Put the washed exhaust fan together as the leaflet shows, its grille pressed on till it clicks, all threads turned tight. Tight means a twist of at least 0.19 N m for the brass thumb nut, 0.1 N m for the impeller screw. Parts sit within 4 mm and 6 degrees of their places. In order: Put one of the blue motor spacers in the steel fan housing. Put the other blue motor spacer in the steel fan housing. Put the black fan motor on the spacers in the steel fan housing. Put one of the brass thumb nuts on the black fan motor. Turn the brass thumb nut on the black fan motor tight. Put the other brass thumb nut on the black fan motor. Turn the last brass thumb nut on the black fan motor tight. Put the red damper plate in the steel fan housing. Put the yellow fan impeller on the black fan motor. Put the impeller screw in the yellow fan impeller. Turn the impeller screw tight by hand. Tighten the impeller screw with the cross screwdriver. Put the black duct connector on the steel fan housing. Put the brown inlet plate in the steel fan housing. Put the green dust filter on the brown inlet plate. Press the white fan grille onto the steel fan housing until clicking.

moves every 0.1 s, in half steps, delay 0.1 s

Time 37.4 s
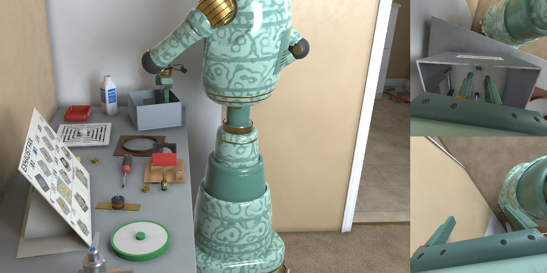C525 R558703762534594510470521407110e603621739 L460680737500600501517501402026e454617664

L480408465498518500507
L465434440498526500500
L454464416500530498505
L447482402500530498500
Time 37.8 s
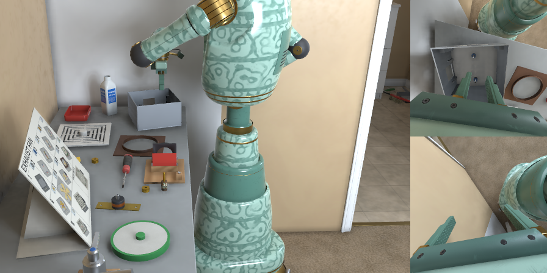C525 R558703762534594510470521407110e603621739 L455666728499600501504501400038e447610658

L447488398498530500506
L447488400498530500500
L447488400498530500505
L447488398498530500500
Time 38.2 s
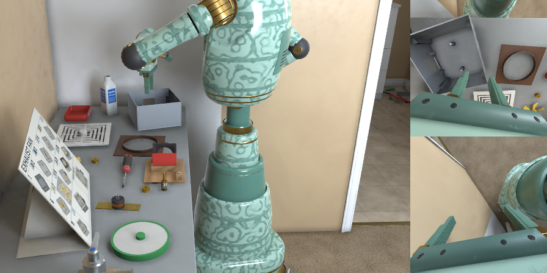C525 R558703762534594510470521407110e603621739 L442663704500600501479501402049e442606631

L449490398498530500506
L447488400500530500500
L447488402500530500504
L451490400498528500500e528482421
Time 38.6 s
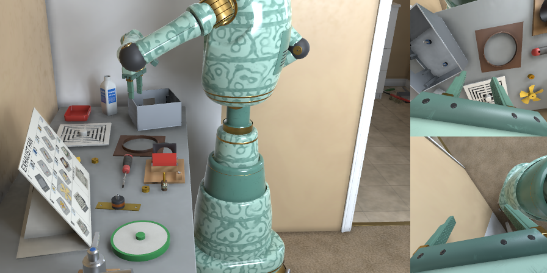C525 R558703762534594510470521407110e603621739 L432661685500600501460501408059e444602616

L455496400498526502500
L461504400498524502500
L467510397500522500500
L475516397500520500500
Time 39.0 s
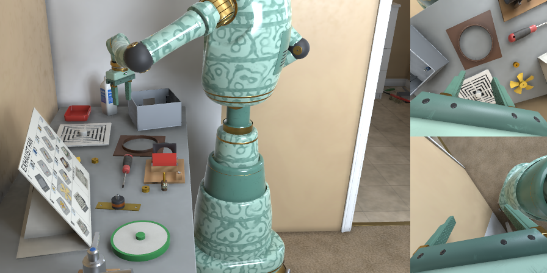C525 R558703762534594510470521407110e603621739 L422661660501600501442501418059e453597596

L481524397498518502503
L487530394498516502500
L489532394500514500500
L491532394500514500500
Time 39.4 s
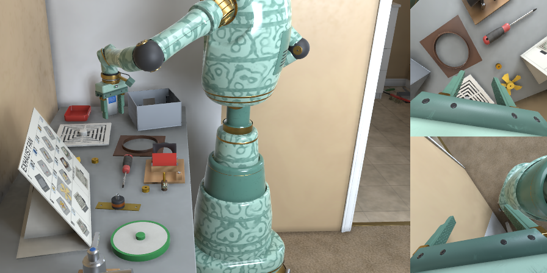C525 R558703762534594510470521407110e603621739 L419666641500600500434500425062e460593586

L489532394500514502500
L493532394498514502500
L499530396498512500500
L507526394500510500500
